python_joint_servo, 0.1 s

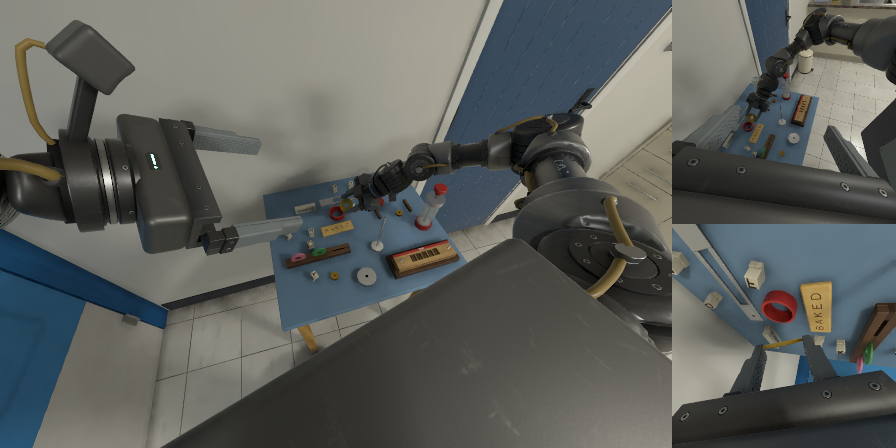R joints 75 62 -105 103 -23 -5 42, 559 -317 98, 46 47 -75, -89 28 -37, 48. L joints 110 23 -64 143 -55 -9 -53, 326 -58 498, 15 -85 -50, -97 -2 -25, 110. Torso joints 842. Camera 115 -35 679, 53 -28 -80, -47 -88 0
right.servo_j([1.314, 1.087, -1.834, 1.796, -0.395, -0.084, 0.738])
right.gripper.move(0.048)
left.servo_j([1.913, 0.405, -1.112, 2.487, -0.957, -0.152, -0.933])
left.gripper.move(0.110)
torso.move(0.842)

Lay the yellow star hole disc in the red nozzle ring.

right.servo_j([1.194, 1.078, -1.788, 1.631, -0.252, 0.131, 0.994])
right.gripper.move(0.045)
left.servo_j([1.912, 0.408, -1.112, 2.490, -0.956, -0.152, -0.933])
